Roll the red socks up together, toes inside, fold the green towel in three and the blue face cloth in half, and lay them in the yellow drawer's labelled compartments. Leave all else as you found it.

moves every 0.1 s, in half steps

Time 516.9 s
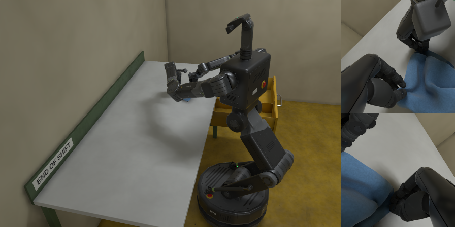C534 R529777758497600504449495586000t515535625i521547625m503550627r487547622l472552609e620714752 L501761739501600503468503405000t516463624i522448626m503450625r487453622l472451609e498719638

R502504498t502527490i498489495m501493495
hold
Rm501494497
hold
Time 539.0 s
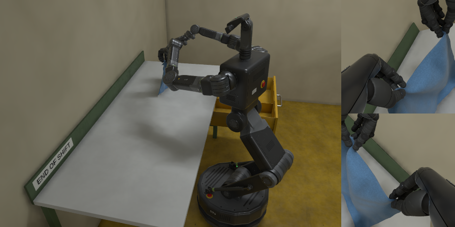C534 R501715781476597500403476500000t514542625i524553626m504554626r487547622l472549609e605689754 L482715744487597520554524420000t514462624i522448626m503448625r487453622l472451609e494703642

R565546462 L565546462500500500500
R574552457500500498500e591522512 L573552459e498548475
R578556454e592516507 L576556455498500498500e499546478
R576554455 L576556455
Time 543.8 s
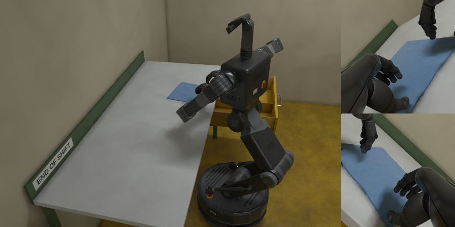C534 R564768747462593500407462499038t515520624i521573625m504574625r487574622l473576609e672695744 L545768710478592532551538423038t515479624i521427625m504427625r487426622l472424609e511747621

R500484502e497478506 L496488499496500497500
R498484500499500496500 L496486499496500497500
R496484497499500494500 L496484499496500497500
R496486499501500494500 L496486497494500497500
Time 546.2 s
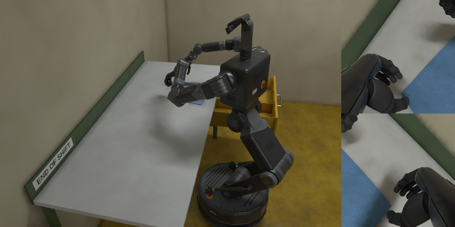C534 R514755774500600500401500514038t515520624i521573625m504574625r487574622l473576609e613694756 L492756727500600500576500435038t515479624i521427625m504427625r487426622l472424609e499727634

L499498496
hold
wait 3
R498510500500502500500 L496510497502500500500
R494526501502502502500 L488526496504500503500
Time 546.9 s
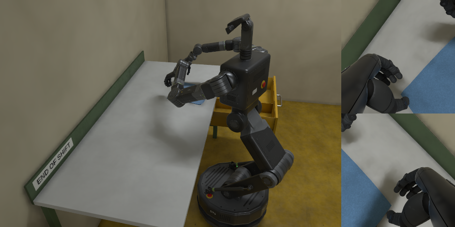C534 R514757774500600500401500515038t515520624i521573625m504574625r487574622l473576609e613694756 L492757727499600500576501435038t515479624i521427625m504427625r487426622l472424609e499727634

R489550502501502504500 L481552495503502505500
R485564504501504506500 L476566496503502505500
R487574504501504506500 L478572497506502503500
R489566502 L482566497
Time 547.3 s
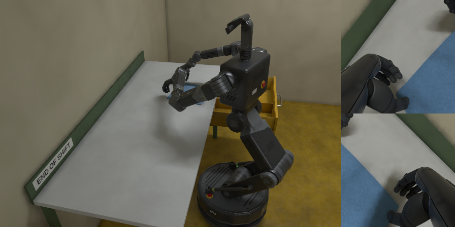C534 R511771776496600501402496517038t515520624i521573625m504574625r487574622l473576609e610702754 L487771727497600503575504434038t515479624i521427625m504427625r487426622l472424609e501732630

R496548501e481522491 L490550496502500502500
R498528498 L498528498502500502500
R500512498 L503512496
hold
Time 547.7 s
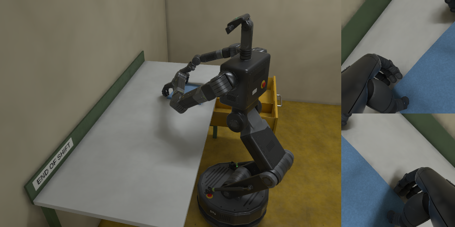C534 R510777776495600501402495517038t515520624i521573625m504574625r487574622l473576609e607705753 L486777727496600504575506434037t514479624i521427625m504427625r487426622l472424609e502735629

hold
Lt501502500
hold
Rt501500501 L498502498
R501502496
Rt501505500i500496500m500496500r500495500l500496500 Lt501497501i500505500m500505500r500506500l500506500
R501504496
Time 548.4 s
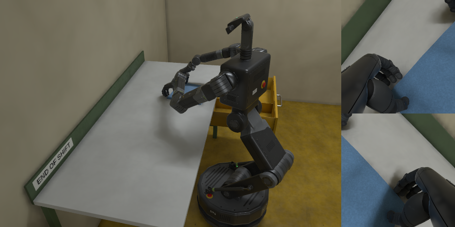C534 R510777776495600501402495517037t514520625i521572625m504573625r487573622l473575609e607705752 L486777727496600504575505434037t515479624i521427625m504427625r487427622l472425609e502735629

Rt501506500i500495500m500496500r500495500 Lt500496500i500505500r500506500
R500504498i500495500m500496500r500495500l500496500 Lt500494500i500506500m500505500r500506500l500505500
Rt500504500m500496500r500495500l500495500 L498504498i500505500m500505500r500506500l500505500
Rt500505500i500495500m500496500r500495500 Lt501495500i500506500m500505500r500506500l500505500
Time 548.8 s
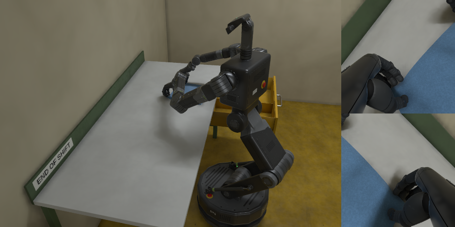C534 R510777776495600501402495517027t515525625i521566625m504567625r487566622l472569610e607705752 L486777727496600504575505434025t514475625i521435626m504434625r487436622l472432609e502735629

R502506498t500505500i500495500m500496500r500494500l500495500 L499504496t501495500i500506500m500505500r500506500l500505500
Rt500505500i500495500m500496500r500494500l500495500 Lt501494500i500506500m500505500r500506500l500505500
Rt500505500i500495500m500496500r500494500l500494500 Li500506500m500505500r500506500l500505500
Rt500506500i500495500m500495500r500494500l500494500 L498506498t501495500i500506500m500505500r500506500l500505500
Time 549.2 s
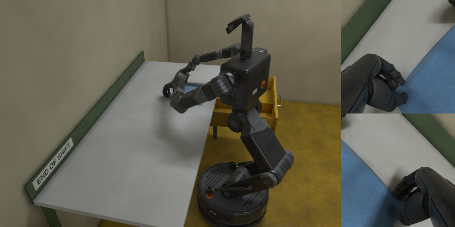C534 R510777776495600501402495517018t515529625i521561626m504563625r487559622l472563610e607705752 L486777727496600504575505434014t515470625i521441626m504440625r487443622l472438609e502735629

R502504498t500506500i500494500m500495500r500494500l500494500 Lt500494500i500507500m500505500r500506500l501505500
Rt500507500i500494500m500495500r500494500l500494500 Li500507499m500505500r500506499l501505500
Rt500507499i500494499m500495500r500494500l500494500 Lt501494500i500508499m500505500r500506499l500505500
Rt500507499i500493499m500495500r500494500l500494500 Lt501493499i500508498m500505500r500505500l500505500
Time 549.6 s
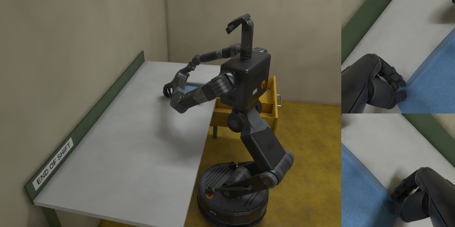C534 R510777776495600501402495517007t515534625i521555626m504557625r487552622l472556610e607705752 L487777727496600504575506434005t514466625i522447626m504445626r487450621l473445609e502735629

Rt500507499i500494499m500495500r501495500l500494500 Lt501497499m500506499l500505500
R500506498m500495500l501495499 Lm500506499l500505500
Rt500502500i500494499m500494500 L499504496t501494499i499503499m500502499
Rm500494499 Lt502485496i498507497m500503498
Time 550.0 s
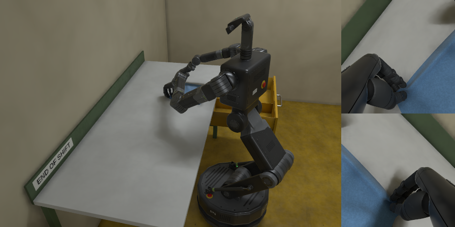C534 R510777776495600501402495517001t515536625i522552626m504553626r488548622l473549609e607705752 L486777727496600504575506434003t514467625i522450626m504449626r487453622l472450609e502735629

Rt500505499i499497499m500498499 L499506494t502477493i498511496m501505497
R505504497t501514496i499494498m500497498 Lt503473490i498514494m501507496
Rt502522492i498490496m500495497
R504506499t503527489i498487494m501493496
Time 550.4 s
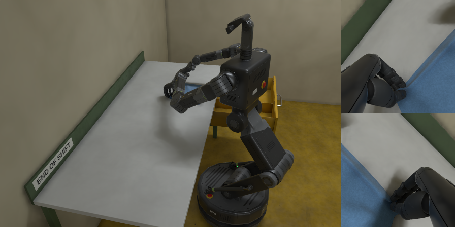C534 R510777776495600501402495517000t515538625i521551626m504551626r488547622l473549609e607705752 L487777727496600504575506434001t514465625i521449626m504448626r487453622l472451609e502735629

R502506498t503525490m501493496 L497504495
hold
hold
R504488499500500500500 L497488495
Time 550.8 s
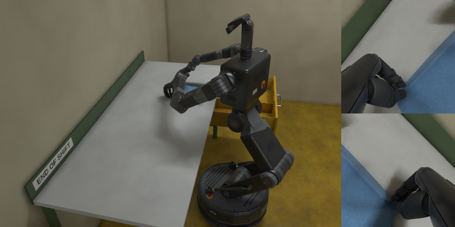C534 R510777776495600501402495517000t513540624i519552626m504551626r488547622l473549609e607705752 L487777727496600504575506434001t514464625i521449626m504448626r487453622l472451609e502735629

R504468501502500502500 L497468495500500502500
R504436501501500504500t504522491 L497436493501500504500
R503408496501500506500i501487495 L501408494503500505500
R498390498501500506500e520450511 L499390496505500505500
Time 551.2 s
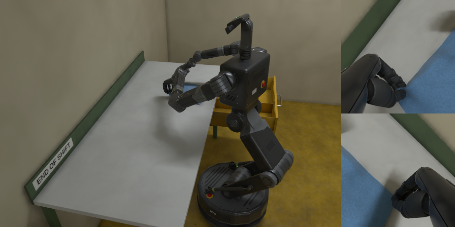C534 R510766776492600501402492517000t514545623i519552626m505549625r488547622l473549609e612700754 L486766726494600505574508434001t514464625i520449626m504448626r487453622l472451609e500732629

R494386501501500506500 L492386501505500505500
R485386506501500506500 L483388505505500507500e477450519
R480390509501500508500t503516493i499488495m500496498r500504500l500504500 L478390509505500507500e478446521
R474392508503500509500 L474392510505500505500e480444521
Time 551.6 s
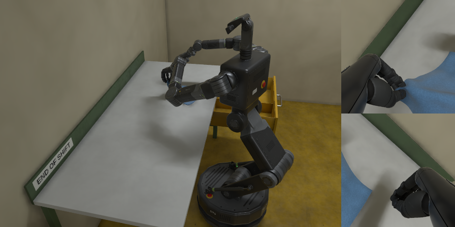C534 R508743778487599502402487517000t514545623i521552626m504549625r488548622l473550609e613691756 L483743728489599509574514434001t514464625i520448626m504448626r487453622l472451609e495723632

R470388511503500509500t502513495i499490496m500497499 L472390512505500505500
R468394513501500508500t501504498i499495498m500499500 L468394511505500507500
R465398515501500508500t500499500i500497499m499500500 L466398513505500507500
R468414513503500507500i500497499e463468490 L466414513505500505500
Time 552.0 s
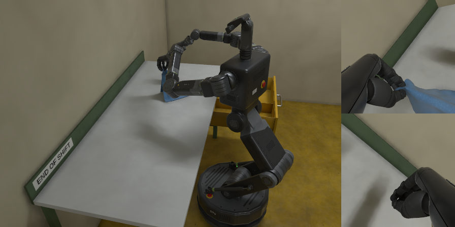C534 R501721781481598503403481517000t514544623i521552626m504550625r488551622l473553609e608684755 L476721731485598512573519435001t514464625i520448626m504448626r487453622l472451609e493711637

R472434510503500507500e467472491 L472434512505500505500
R487468504501500506500t500501499 L487468504505500505500
R503496494m501500500 L503496494
R528526486 L525526484502500502500
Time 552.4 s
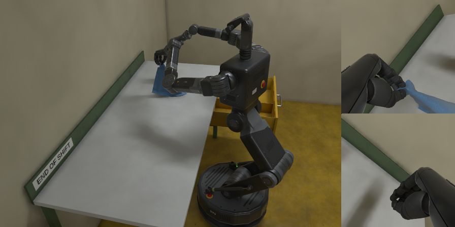C534 R497713782477597504404477517000t514542623i522552626m503550625r488551622l473553609e605681754 L472713733483597515573523435001t514464625i520448626m504448626r487453622l472451609e492706638

R546540475 L545540475
R564554466 L564554466
R575560459 L577560460
R582564458500500498500 L582564458498500498500e510552477
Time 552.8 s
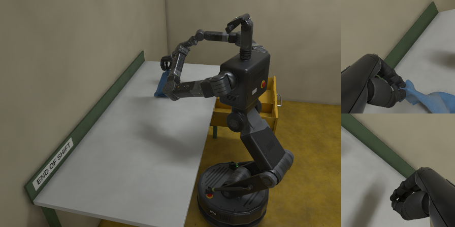C534 R509724777477597504404477517000t514542623i522552626m504550625r488551622l473553609e620685757 L485724727482597515572524435001t514464625i520448626m504448626r487453622l472451609e493717634

R582562456 L582564458e511548480
R580564456499500496500 L580564458496500497500
R582564456e578512492 L582566456496500497500
R582564456499500496500e573510489 L582564456497500495500
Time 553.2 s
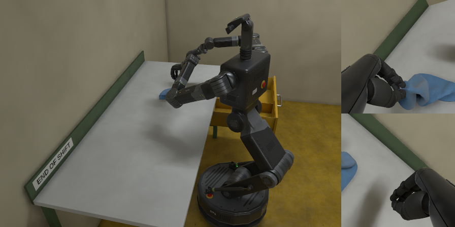C534 R526738768479598504404478517000t514542623i522552626m504550625r488551622l473553609e638689757 L502738719483598514573522435001t514464625i520448626m504448626r487453622l472451609e496727629

R580562456499500496500t501502500e569510487 L582562458
R578560458499500494500 L577560460497500495500
R571554463 L571554463
R553542470499500496500 L553542470496500497500
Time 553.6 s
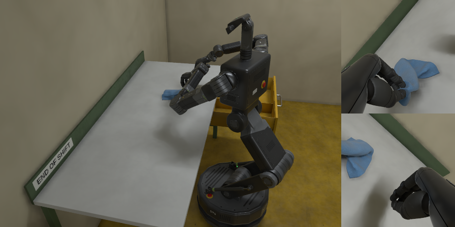C534 R543750760482598504403481518000t515542624i522552626m504550625r488551622l473553609e652691753 L518750711486598513573519435001t514464625i520448626m504448626r487453622l472451609e502737626

R536528479 L538530480
R516512488 L518512491
R505504495 L505504495498500498500
L498498498
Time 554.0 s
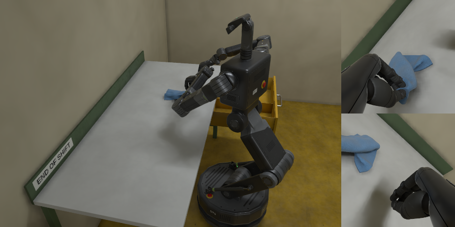C534 R548755758483598503403482518000t515542624i522552626m504550625r488551622l473553609e655692752 L523754708487598511574518435001t514464625i520448626m504448626r487453622l472451609e505740626

hold
hold
Rt500502499 L500498498
hold
R498496498500498498500
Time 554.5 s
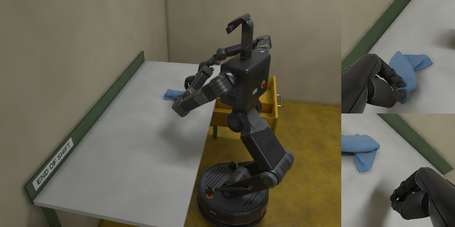C534 R548755758483598503403483518000t515542623i522552626m504550625r488551622l473553609e655692752 L523754708487599511574517435001t514464625i520448626m504448626r487453622l472451609e505740626

R487492494499494496500t500496500i500504500m500506500r499505500l499506501 L503496496500504500500
R474488488499490494500t500484501i501515501m500517502r499511500l498514502 L505494493498508498500
R451482480500484490500t500477501i500520500m500521502r500524501l499521501 L510492489499512496500
R431474475501478484500i499519500m500514500r500518500l500514500 L512488486497514495500e487492494
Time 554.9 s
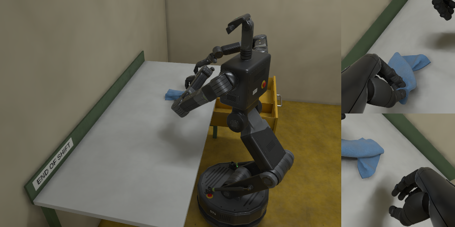C534 R541752755489599501401488509026t515526624i522567626m504567627r487568623l471569610e649691754 L525754707489599511570515430001t514464625i520448626m504448626r487453622l472451609e504739625

R420470471499472482500m500510499r501512499l501508499 L515488484497518495500
R416470468499470480500i499505499r500504499l501505499 L515488484495520495500
R418480467501470480500 L517490484495518495500
R420488465503470482500m500502500e387486498 L517492484496516497500
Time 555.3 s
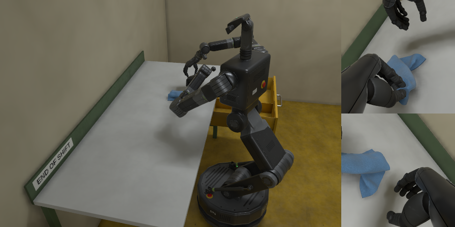C534 R524748749503600501401503487040t515519624i521574625m504574626r487575622l472576609e626689757 L528752704494599508560510421001t514464625i520448626m504448626r487453622l472451609e501738623

R424496466505470483500 L517494484498516498500
R426498466505470483500 L517496482496516497500
R431502465505470483500 L515496484496516497500
R436504470504474485500 L512496486498514498500
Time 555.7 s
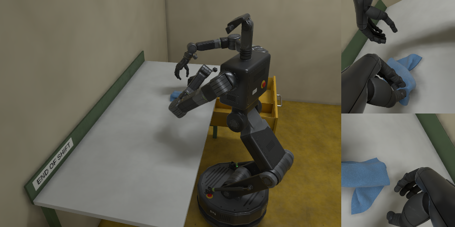C534 R510748743515599505407516466041t515519624i521574625m504574626r487575622l472576609e603688754 L531751701496600507551508414001t515464625i520448626m504448626r487453622l472451609e500738621

R449502476504480488500 L510496489498510498500
R466500483503486492500 L507498491500508498500
R485498492 L505498495500504500500
hold
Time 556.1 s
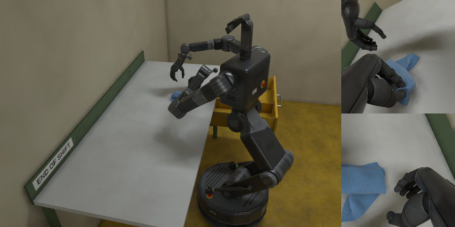C534 R504749740520598508411521459041t515519624i521574625m504575626r487575622l472576609e591689749 L533751700497600506547507412001t515464625i520448626m504448625r487453622l472451609e500738620

hold
hold
hold
R493500491503504496500
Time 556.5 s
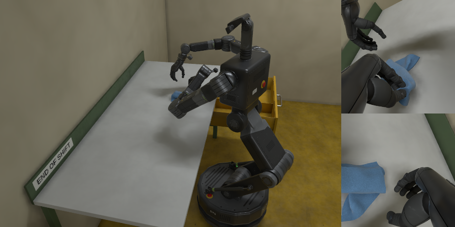C534 R504749740520598508411521460041t515519624i521574625m504575626r487575622l472576609e592689749 L533751700497600506547507412001t515464625i520448626m504448625r487453622l472451609e500738620

R486504484503508492500
R474510472504514486500
R465516466507520483500
R458518459507524479500e423490449
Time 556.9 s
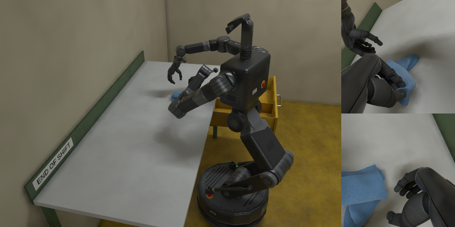C534 R498752735531595509410532471041t515519624i521574625m504575626r487575622l472576609e583688744 L533751700497600506547507412001t515464625i520448626m504448625r487453622l472451609e500738620

R458520459508526477500
R462526460508526477500
R467536464505524479500
R476544472505520483500
